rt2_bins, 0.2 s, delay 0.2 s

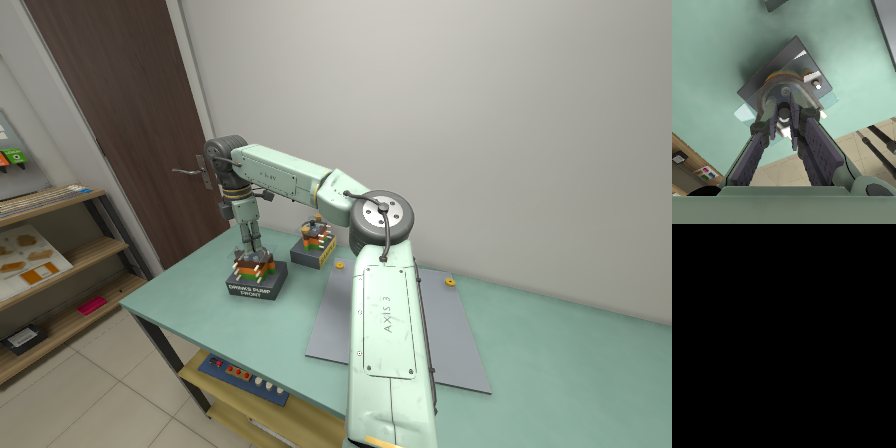R 610 432 949, 0 0 -100, -47 -88 0, 14. Base. Camera 240 34 1314, 79 32 -52, 37 -93 0

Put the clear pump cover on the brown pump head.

0 128 129 128 128 128 128 204 128 128 128
